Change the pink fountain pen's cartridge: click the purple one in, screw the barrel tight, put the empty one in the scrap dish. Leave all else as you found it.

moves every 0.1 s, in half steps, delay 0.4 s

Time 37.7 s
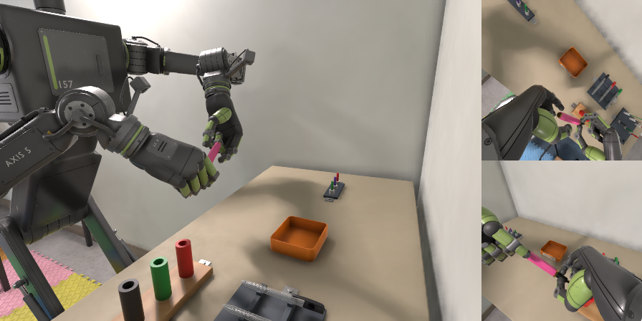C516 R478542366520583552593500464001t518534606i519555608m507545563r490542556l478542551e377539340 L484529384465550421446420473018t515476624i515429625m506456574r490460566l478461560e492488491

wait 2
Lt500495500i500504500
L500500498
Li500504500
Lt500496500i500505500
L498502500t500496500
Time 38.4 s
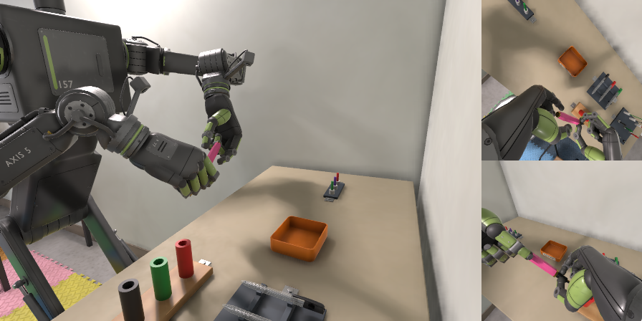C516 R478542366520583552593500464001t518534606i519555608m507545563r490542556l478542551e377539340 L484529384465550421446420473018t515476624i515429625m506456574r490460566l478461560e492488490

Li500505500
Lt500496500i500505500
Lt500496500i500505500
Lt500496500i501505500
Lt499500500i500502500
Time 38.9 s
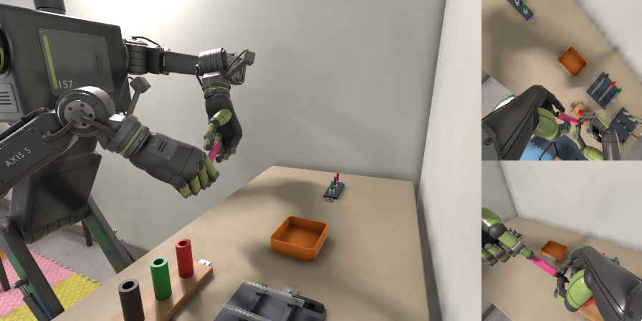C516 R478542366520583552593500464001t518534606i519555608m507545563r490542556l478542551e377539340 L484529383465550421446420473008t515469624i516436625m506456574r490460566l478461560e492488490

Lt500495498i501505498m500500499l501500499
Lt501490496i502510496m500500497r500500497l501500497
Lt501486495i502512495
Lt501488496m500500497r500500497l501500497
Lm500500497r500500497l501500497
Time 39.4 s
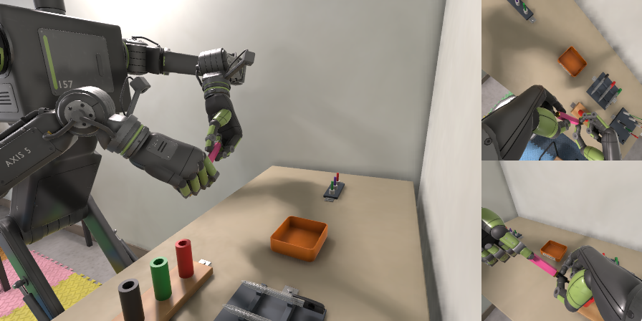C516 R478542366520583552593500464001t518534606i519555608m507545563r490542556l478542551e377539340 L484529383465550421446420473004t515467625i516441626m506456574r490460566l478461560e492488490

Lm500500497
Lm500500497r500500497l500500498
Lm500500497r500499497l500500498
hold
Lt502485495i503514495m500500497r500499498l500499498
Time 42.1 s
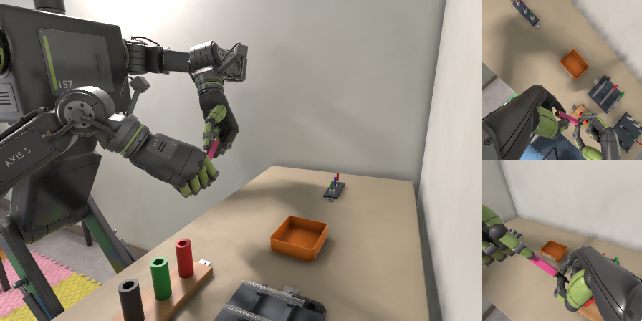C516 R478542366521583552593500464000t518534606i519554609m507545563r490543556l478542551e377539340 L483527383470556423443425467001t516464624i516441625m507455563r490458556l478458551e492486486

L498500502508484521500
L500500502509484523500
L498500502509484523500
L498500502509484523500
L498500502509484523500
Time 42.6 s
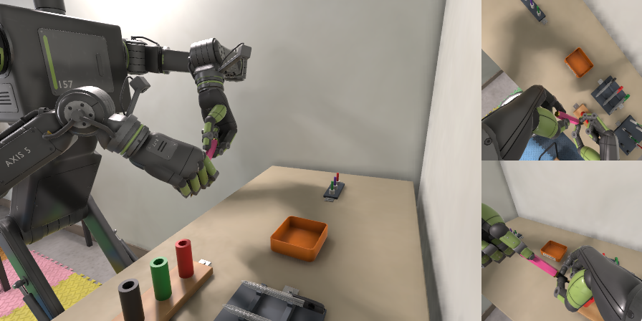C516 R478542367521583552593500464000t518535606i519554609m507545563r490543556l478542551e377539340 L483527383471557423454421459001t515464624i516442625m507455563r490458556l478458551e493485484

L498500502509484523500
L498500502509484523500t507477491r500499500
L498500502509484523500
L498500502508484521500
L498500502509484523500
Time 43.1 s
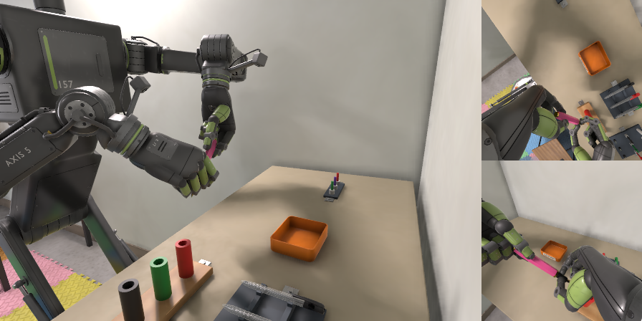C516 R478542367520583552593500464000t518535606i519554609m507545563r490543556l478542551e377539340 L483527383470557423479418447001t512464624i516442625m507455563r490458556l478458551e493486481

L498500502509482523500t509477491
Ri504482485 L498500500509484523500
L500500502509484523500
L500500502509484523500
L498500502508484521500
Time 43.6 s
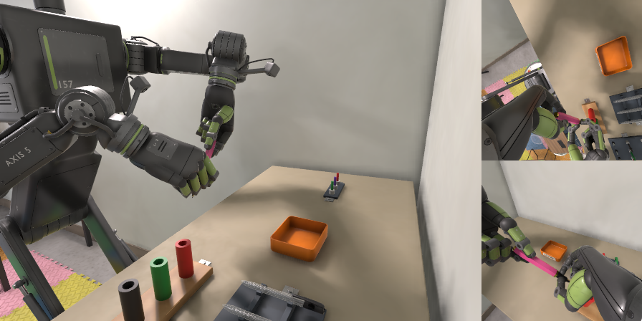C516 R478542366520583552593500464000t518535606i519554610m507545563r490543556l478542551e377539340 L483527383470557424502420440001t512464624i516442625m507455563r490457556l478458551e492487479

L498500502508484521500t510476490
L498500502509484523500
L498500502509484523500
L500502502509482523500
L500502502509482523500
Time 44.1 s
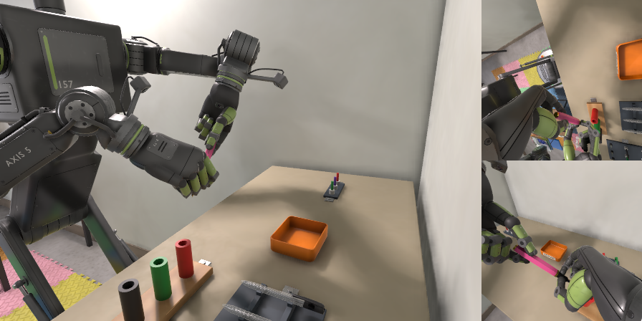C516 R478542367520583552593500464000t517535606i519554609m507545563r490543556l478542551e377539340 L483527383470557424529429435001t512465624i516442625m507455563r490457556l478458551e492488476

L498500502509484523500
L498500502509484523500
L498500502509484523500
Rt502517491 L498500502509482525500t502477491
L498502502516472537500
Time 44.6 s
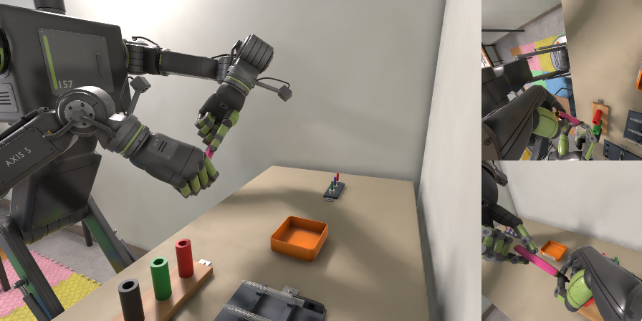C516 R478542366520583552593500464000t518535606i519554608m507545563r490543556l478542551e377539340 L483527383470557424553444437001t519464624i516442625m507455563r490457556l478458551e492491474

L500502502521460553500
L500500502527450568500
L500500502531442579500t500477491
L498502502534440583500
L498502502534438583500
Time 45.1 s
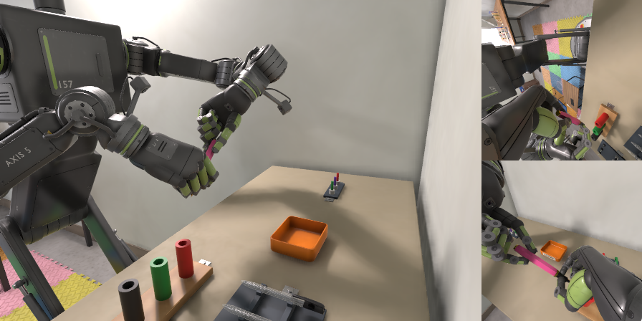C516 R478542366520583552593500464000t518535606i519554609m507545563r490543556l478542551e377539340 L483527383470557424581474448001t520464624i516442625m507455563r490457556l478458551e491495474

L498500502534438581500
L498500502532438583500e486530566
L498500502532438583500
L498500502532438583500
L498500500532438583500
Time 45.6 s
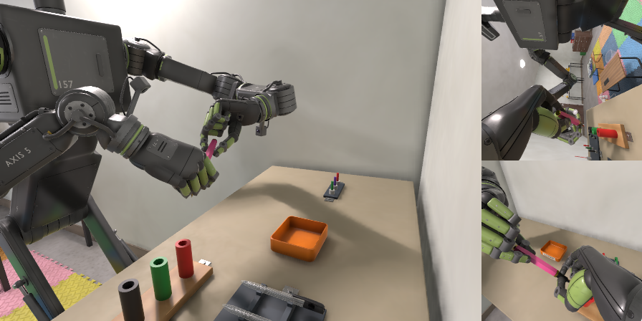C516 R478542366520583552593500464000t517535606i519554609m507545563r490543556l478542551e377539340 L483527383469557424586550503001t518464624i516442625m507455563r490457556l478458551e487506483

L498500500534438583500
L496500501534438583500t500477490
L496500501532438583500
L496500501532438583500
L498498500534438583500
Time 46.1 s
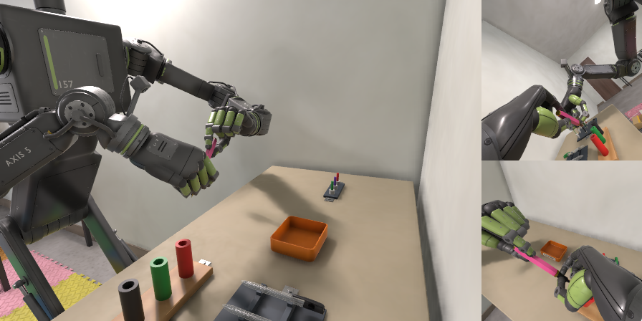C516 R478542367520583552593500464000t517535606i519554608m507545563r490543556l478542551e377539340 L484527383469556423511582556001t518464624i516442625m507455563r490457556l478458551e481512502

L498500500534438583500
L498502500534438583500
L498502500536440582500e523488462
L498502500536440582500
L498502500536440582500e530482430
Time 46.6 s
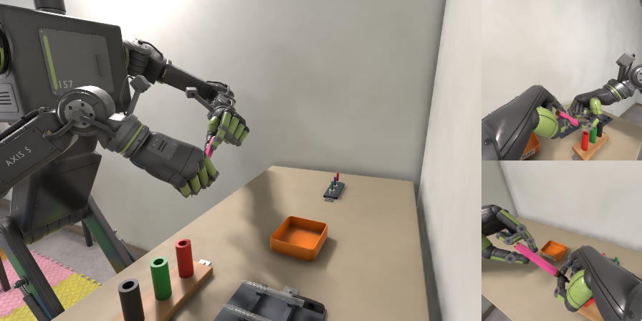C516 R478542367520583552593500464000t518535606i519554608m507545563r490543556l478542551e377539340 L484527383470555422425536555001t516464624i516442625m507455563r490457556l478458551e478511510

L498502502536440582500
L500500500536440582500
L500502500536440582500e520482420
L498500500534440581500
L498500500530446575500
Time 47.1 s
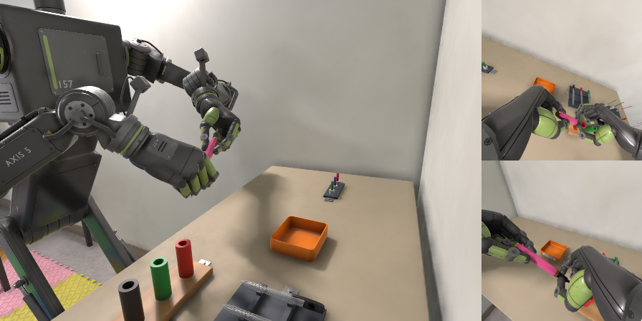C516 R478542366520583552593500464000t518535606i519554608m507545563r490543556l478542551e377539340 L483527383471556422410456503001t515464624i516442625m507455563r490457556l478458551e484509495

L500500500525458558500
Rt502516492i504482486 L500500500517472539500
L498502502508486519500
L498502502501496506500
hold
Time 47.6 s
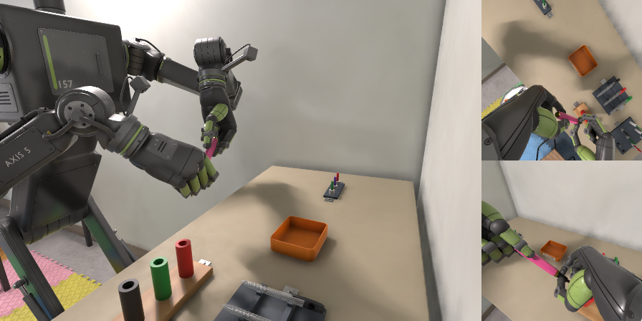C516 R478542366520583552593500464000t518535606i519554608m507545563r490543556l478542551e377539340 L483527383471557423464419453001t515464624i516442625m507455563r490457556l478458551e486508480

hold
hold
hold
Rt501508497i502490494 Lt505477490
Rt499500500i500499500
Rt500498500i500502500
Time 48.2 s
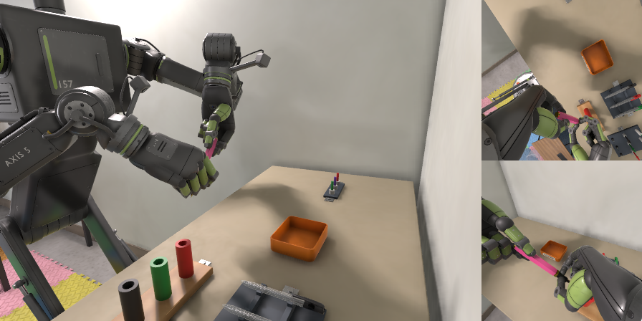C516 R478542366520583552593500464000t518535606i519554608m507545563r490543556l478542551e377539340 L483527383471557424479418447001t515464624i516442625m507455563r490457556l478458551e486508476

Rt500496499i500504499
Rt500490500i499512498m500499503r500499502l500499501
Rt500488501i499514498m500499506r500500504l501497503
Rt500494500i499509499r500499505l501499504
Rt500501500i499502500m499500506r500499503l501499503
Rm499500505r500497504l501500506
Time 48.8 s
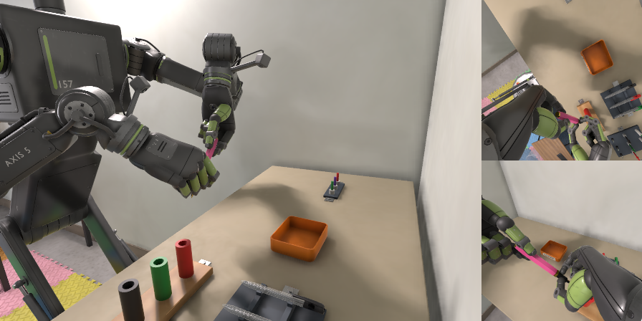C516 R478542366520583552593500464005t517532606i519558608m507545563r490543556l478542551e377539340 L483527383471557424479418447001t516464624i516442625m507455563r490457556l478458551e486508476

Rm500499505r500498504
L500502502496506491500
Rr500500502l500500501 L500502502491518475500t502478491
Rr500500502 L498502502483532457500e506490527
L498500502475546438500
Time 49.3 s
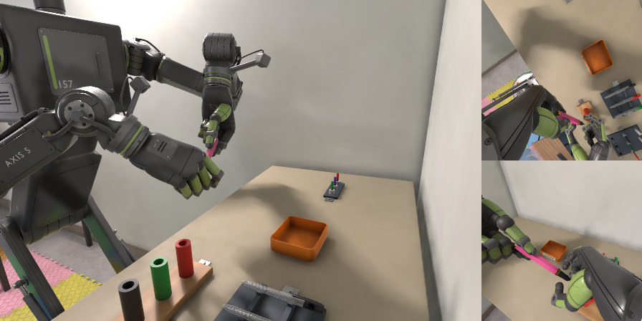C516 R478542366520583552593500464016t517526606i517568608m506544572r490540563l479539557e377539340 L483527383471557423479418447001t517464624i516442625m507455563r490457556l478458551e486508476

L498500502469556423500
L498500502466558419500
L498502502466560417500e488504576
L498502502466560415500
L498500502464560416500
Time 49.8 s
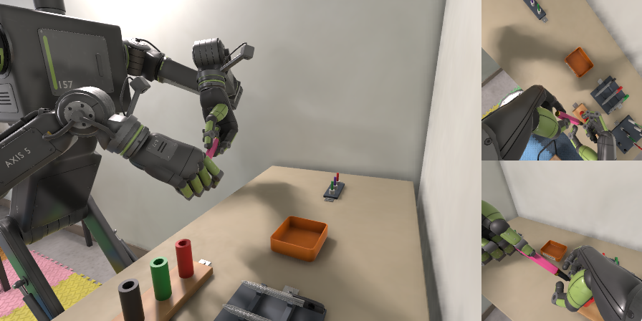C516 R478542366520583552593500464014t517526606i517568608m507543574r490540566l479539559e377539340 L483527383471557423437428471001t517464624i516442625m507455563r490457556l478458551e486508486

L498500502464562416500
L500502502466562415500e485492552
L500502502466562415500
L500502500464560418500
L498504500464562418500
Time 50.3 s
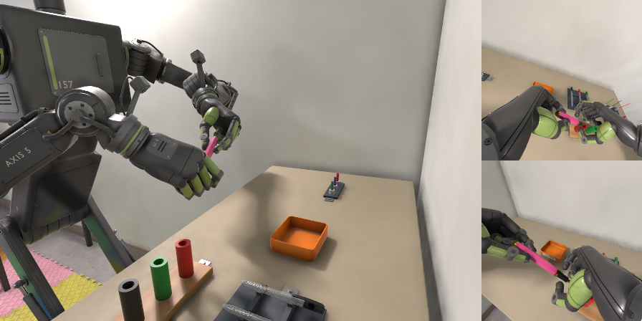C516 R478542366520583552593500464014t517526606i517568608m507543574r490540566l479539559e377539340 L483527383471556423406495532001t517464624i516442625m507455563r490457556l478458551e480511506

L496504501464562418500
L498500502464562416500
L496500501466564415500
L496500501466562417500
L496500501466562417500
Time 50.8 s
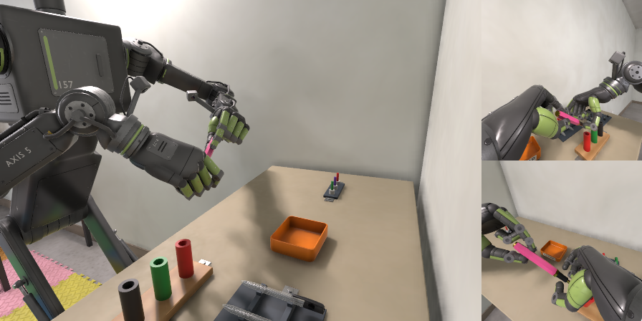C516 R478542367520583552593500464014t517526606i517568608m507543574r490540566l479539559e377539340 L484527383470556423463568564001t517464624i516442625m507455563r490457556l478458551e479511508

L496500501466562417500t501478491i505524489
L496498501466564417500
L496498501468564417500
L496498501468564417500
L496500501466562417500
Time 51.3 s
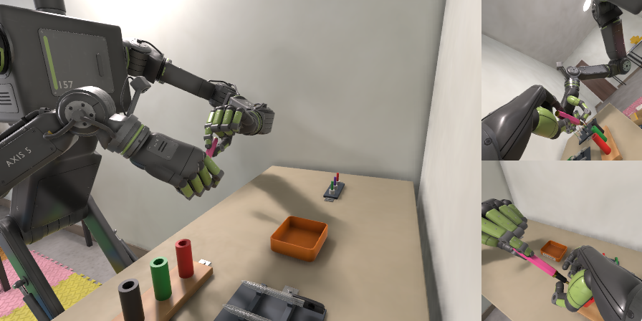C516 R478542367520583552593500464014t517526606i517568608m507543574r490540566l479539559e377539340 L484527383470556423556576533001t517464624i516442625m507455563r490457556l478458551e485509492

L496500501466562417500
L497500503466562415500
L498500502468562415500
L498502502468562417500
L498500500466562417500
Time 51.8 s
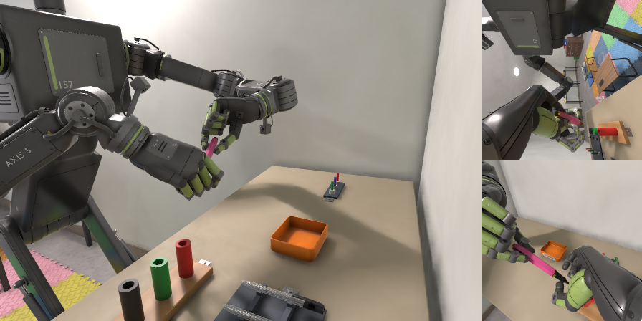C516 R478542366520583552593500464014t517526606i517568608m507543574r490540566l479539559e377539340 L483527383469556423595512471001t516464624i516442625m507455563r490457556l478458551e490498476

L498502502466562417500
L500502502466560417500
L500502502466560417500
L500500502466560415500
L500502502466560415500
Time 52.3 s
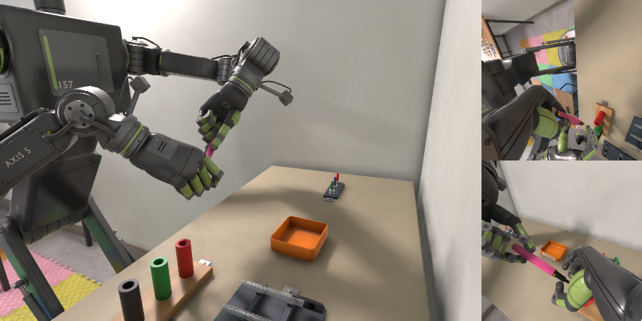C516 R478542366520583552593500464014t517526606i517568608m507543574r490540566l479539559e377539340 L483527384470557424542436436001t516464624i516442625m507455563r490457556l478458551e492489477

L500502502466560417500
L500500502466562415500
L500500502470554425500
L500500500475542440500
L500502500483528461500
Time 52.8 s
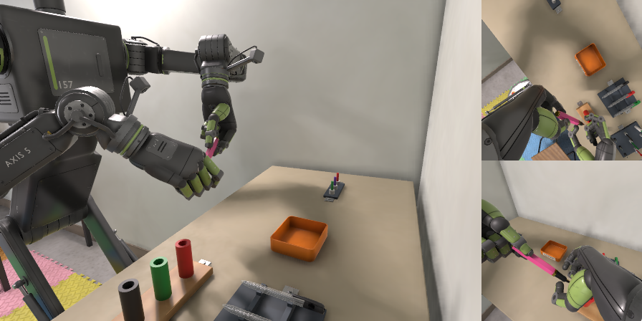C516 R478542366520583552593500464014t517526606i517568608m507543574r490540566l479539559e377539340 L483527384471557423458420457001t516464624i516442625m507455563r490457556l478458551e492486485

L500502500492512483500
hold
hold
hold
hold
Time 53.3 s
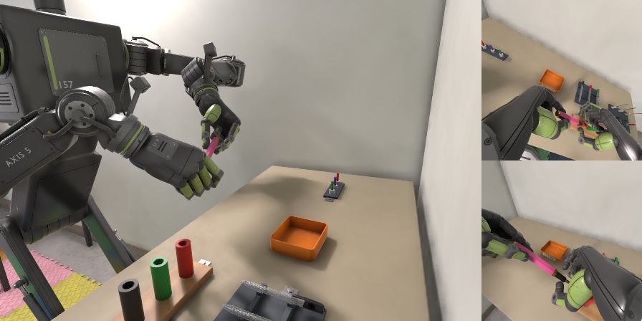C516 R478542367520583552593500464014t517526606i517568608m507543574r490540566l479539559e377539340 L483527384470557423409459505001t516464624i516442625m507455563r490457556l478458551e490490496

Rt500505500i500495500 L498502500500498498500
L500502498
Ri500495500 L498502498500498498500
Ri500495500
Rt500501500i500495500
Rt500502500i500495500
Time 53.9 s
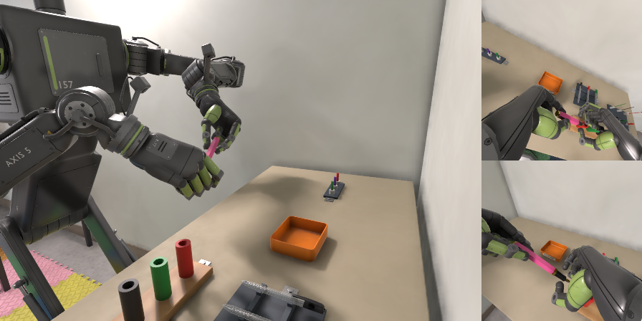C516 R478542367520583552593500464011t517528606i517565608m507543574r490540566l479539559e377539340 L484527384472556422409460504001t516464624i516442625m507455563r490457556l478458551e490490496

Rt501503500i501495500
Rt501504500i501495500
Rt500504500i501495500
Rt500502499i500497498r500500499
Rt501509494i502491493m500500498r500500497l500500498
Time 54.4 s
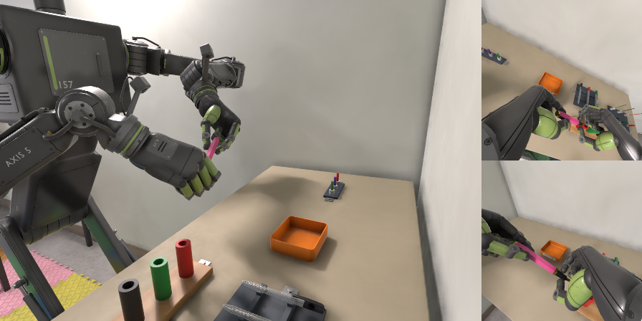C516 R478542366520583552593500464003t517532606i518558608m507543574r490540566l479539559e377539340 L484527384472556422408460504001t516464624i516442625m507455563r490457556l478458551e490490496

Rt502515490i503486489m500500497 L498502500501498504500e503484497
Rt502516490i503485489m500500497r500500497l501500497 L498502502506488517500
Rt502516492i503484490m500500497r500500497 L497502503513476532500
Rm500500497r500500497l501501498 L497502503521460553500
Rm500500497r500500497l500501498 L498500500529448569500
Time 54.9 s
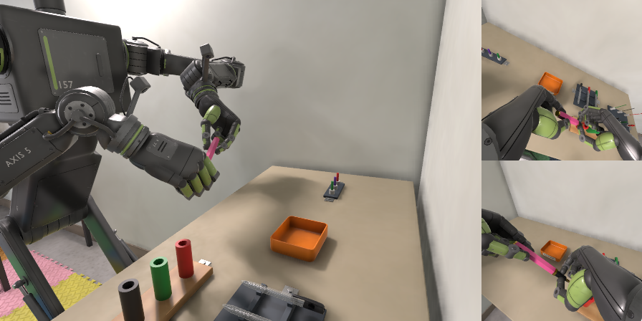C516 R478542366520583552593500464000t518535606i520555607m507543573r490540564l478539558e377539340 L484527384472556422408460504001t516464624i516442625m507455563r490457556l478458551e490490496

Rt502516491m500500497r500500497l500500498 L498500500533442579500
Ri504484489m500500497l500500498 L496498501534440583500
Rm500500497r500501497l500501498 L496500501534440583500
L496500501534440585500
Rm500501498l500501498 L497500503532440585500
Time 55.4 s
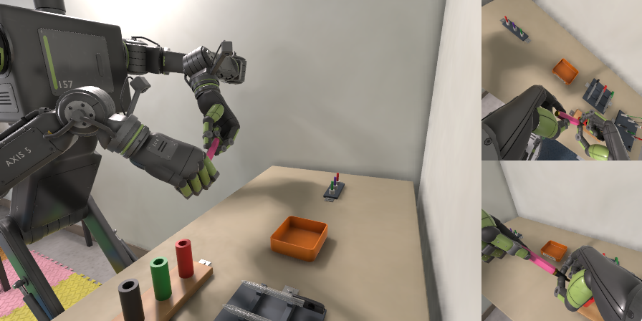C516 R478542367520583552593500464000t518536605i519555608m507543568r490540560l479540555e377539340 L484527384473557423440427467001t515464624i516442625m507455563r490457556l478458551e492486486

L497500503532440583500
Rm500501498r499501499 L498500502534440583500
L498500500534440583500
L498500500532440583500
Rr500502499 L498500502534438583500
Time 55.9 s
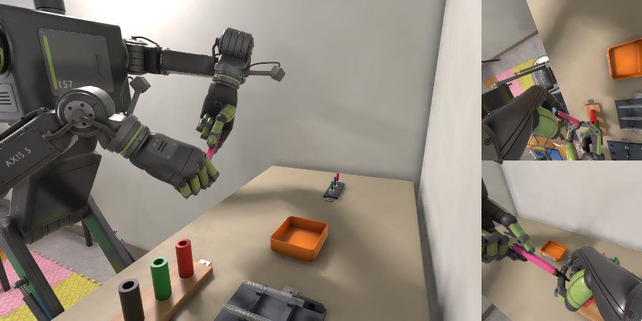C516 R478542366520583552593500464000t518536605i519555608m507544564r490541557l478541552e377539340 L483527384471558424532431435001t515464624i516442625m507455563r490457556l478458551e492490476

L500500502534438583500e492530522
L498500502532438583500
L498502502532438583500
L498502502534438583500
L498500502534438583500
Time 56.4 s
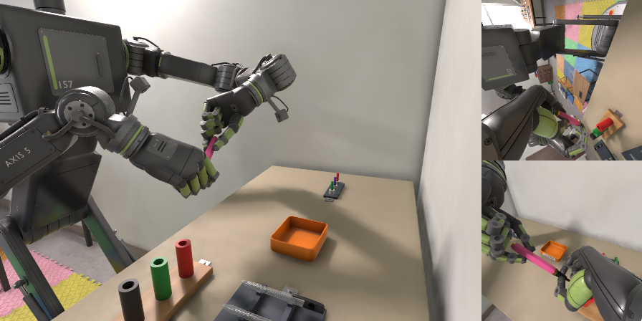C516 R478542366520583552593500464000t517536605i519555608m507545563r490542556l478541551e377539340 L483526384468558425593502463001t515464624i516442625m507455563r490457556l478458551e489499476

L498500502532438583500
L498500502532438583500
L498500500532438583500
L496500501534438583500
L496500501534438583500
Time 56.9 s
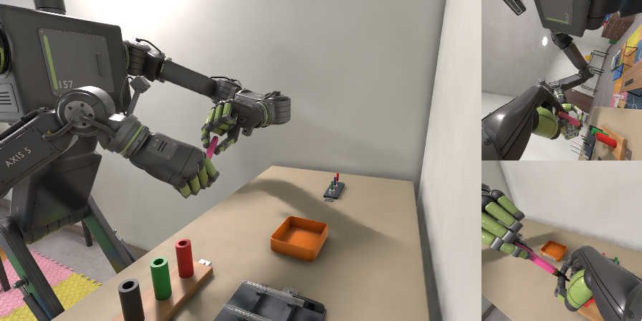C516 R478542366520583552593500464000t517536605i519555608m507545563r490543556l478541551e377539340 L484526384468556424565572526001t515464624i516442625m507455563r490457556l478458551e484510492

L496500501534436583500
L496500501534436583500
L496500501534438583500
L496502501534438583500
L498502502534438583500
